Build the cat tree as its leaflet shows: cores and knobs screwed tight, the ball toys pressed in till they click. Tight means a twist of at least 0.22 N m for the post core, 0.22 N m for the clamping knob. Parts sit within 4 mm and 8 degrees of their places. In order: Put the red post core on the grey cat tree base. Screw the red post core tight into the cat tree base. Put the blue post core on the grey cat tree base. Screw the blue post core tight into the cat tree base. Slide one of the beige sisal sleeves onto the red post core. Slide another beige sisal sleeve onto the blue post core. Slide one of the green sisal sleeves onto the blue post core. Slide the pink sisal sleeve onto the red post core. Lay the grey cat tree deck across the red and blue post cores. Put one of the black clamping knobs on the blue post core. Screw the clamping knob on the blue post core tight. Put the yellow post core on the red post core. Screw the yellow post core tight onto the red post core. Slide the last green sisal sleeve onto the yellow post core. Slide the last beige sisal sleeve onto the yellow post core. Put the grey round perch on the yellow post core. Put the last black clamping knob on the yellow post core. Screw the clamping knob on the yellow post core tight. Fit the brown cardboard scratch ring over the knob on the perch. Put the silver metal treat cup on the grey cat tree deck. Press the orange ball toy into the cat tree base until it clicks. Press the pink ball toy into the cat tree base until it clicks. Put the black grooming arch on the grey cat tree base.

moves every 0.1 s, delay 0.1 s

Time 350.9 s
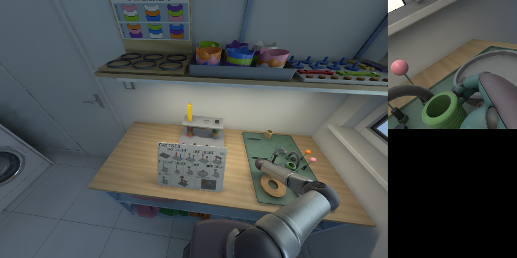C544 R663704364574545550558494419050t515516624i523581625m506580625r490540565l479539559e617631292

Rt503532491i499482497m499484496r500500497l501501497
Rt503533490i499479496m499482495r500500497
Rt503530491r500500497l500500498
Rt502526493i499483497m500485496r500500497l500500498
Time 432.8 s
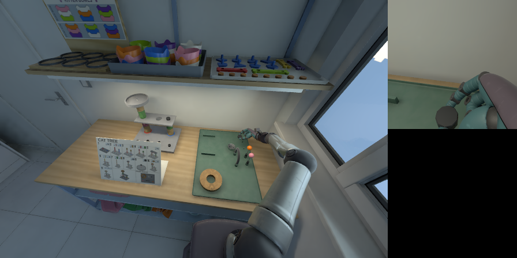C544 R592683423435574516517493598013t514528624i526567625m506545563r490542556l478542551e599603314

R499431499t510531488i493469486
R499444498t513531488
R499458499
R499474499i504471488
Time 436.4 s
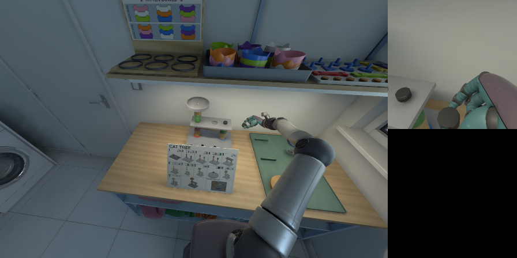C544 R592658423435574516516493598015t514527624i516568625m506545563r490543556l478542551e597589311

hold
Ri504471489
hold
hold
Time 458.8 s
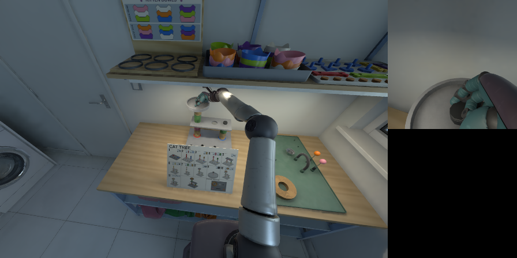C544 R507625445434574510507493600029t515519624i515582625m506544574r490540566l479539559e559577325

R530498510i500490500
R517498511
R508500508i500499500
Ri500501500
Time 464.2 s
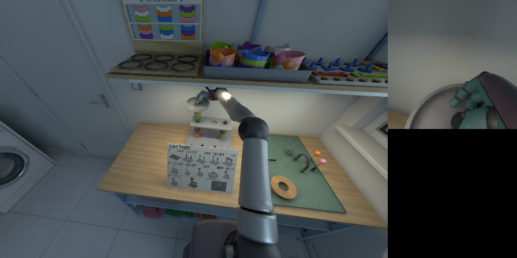C544 R505625450434574510508493599025t516520624i515575625m506544574r490540566l479539559e553582329

hold
hold
R502499498t499501500
Rt500506499i501495499r500500499
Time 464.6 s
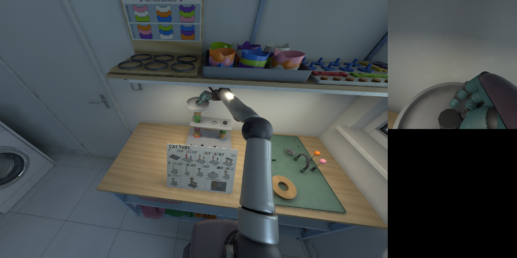C544 R507625449434574510507493600026t515519624i515575625m506544574r490540566l479539559e555582329

Rt500505500i500496500
Rt500511500i500489500
Rt500502500i500497500
Rt501513497i502488497m500500498r500500498l500500498
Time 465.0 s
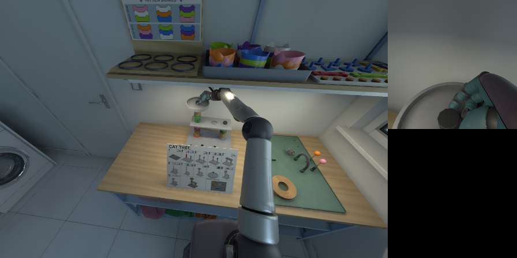C544 R507625449434574510507494600017t515525625i515569626m506544574r490540566l479539559e555581329

Rt503525491i504477491m500500497r500500497
Rt503531488i504471489m500500497r500500497l501500497
Rm500500497r500500497
Rt503532488i505470488m500500497r500500497l501501498
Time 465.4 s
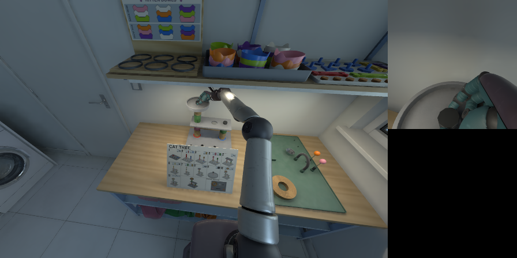C544 R507626449434574509507494600014t515527624i515568625m506544570r490540562l479539556e555582329

Rm500500497r500500497l500500498
Rm500500497r500500497l500500498
hold
Rm500500497r500501497l500501498
hold
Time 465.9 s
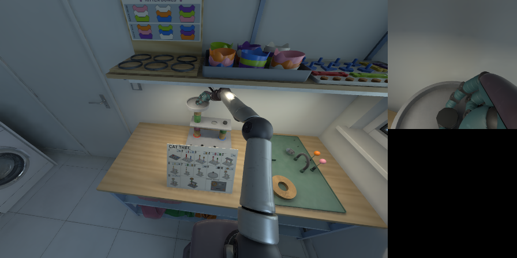C544 R508626449434574510508494600015t517527624i521568625m506544566r491540558l479540553e555581329

R499497498501501500500m500500497l500501498
R498497498501507500500
R497498497501514500500t503532487m500501498r499501499l500501499
R497498496501519501500
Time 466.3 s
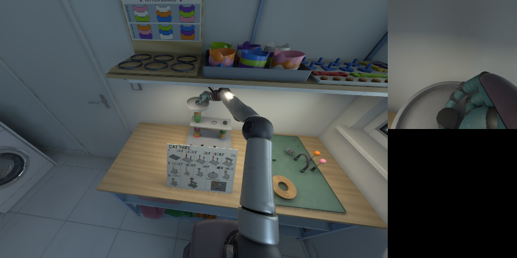C544 R507626449435574513514494599015t516527624i521568625m506544563r490541557l479541551e553578327

R497498495501522501500
R497498496501524500500t506531488i500469487r500502499
R497499496501524500500
R498499496501525500500
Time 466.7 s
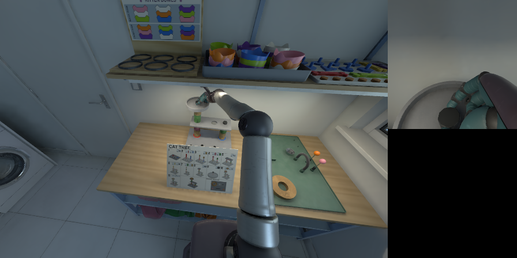C544 R507626449439574528536494593014t513528623i514569625m506545562r490543556l478541551e544569323

R499499496501524500500t509530488i506469488
R499499497501521500500
R501499499500499500500
hold
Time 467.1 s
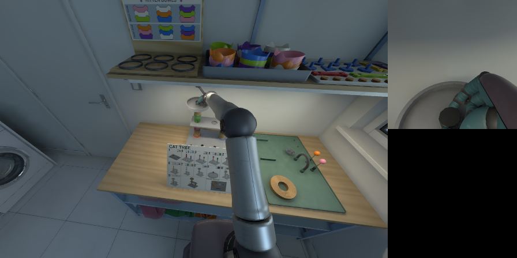C544 R507625449446574540554494584014t513529623i514569625m506545562r490543556l478541551e532565319

R503499500
hold
hold
R500500497500512500500
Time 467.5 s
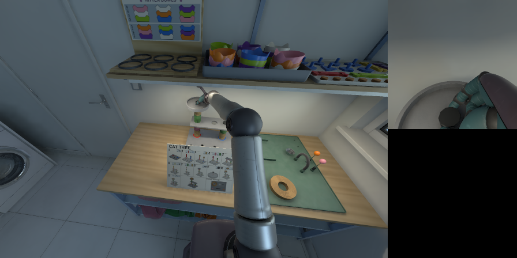C544 R507626449443574535547494588014t515528623i514569625m506545562r490543556l478541551e537566320

R500500496500522500500e444497489
R500499496500522500500
hold
hold
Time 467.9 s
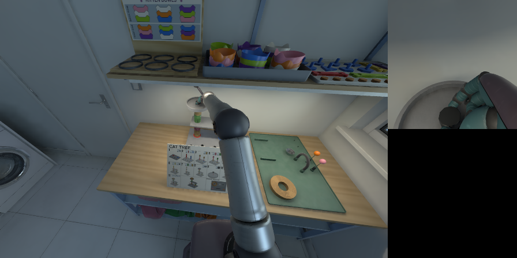C544 R507626449450574545562494578014t514529623i516570626m506545562r490543556l478541551e524565318

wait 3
Rt507522493i503475492
Rt502508498i500491498
Rt500499500i500501500
Rt500497500i499503500
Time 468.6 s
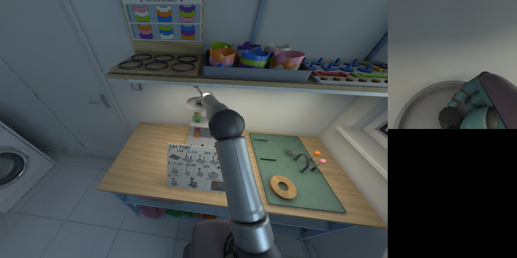C544 R507626449451574546563494577015t513528623i516570626m506545562r490543556l478541551e523565317

Rt500496500i500505500
Rt501491500i500507499m500499505r500498504l500499502
R500498499t501491501i499503500m500498507l500498505
Rt501495501i499500500m500499508r500498507l500499504
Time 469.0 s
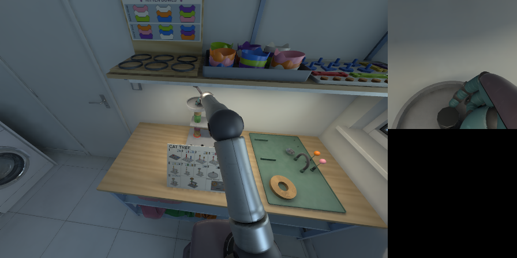C544 R507626449451574546564494577025t514521623i516577625m506544565r490542558l478541552e522565317

Rt501499501m500500506r500500504
Rm500500505r500500502l501500502
Rr500500502
Rl500500502
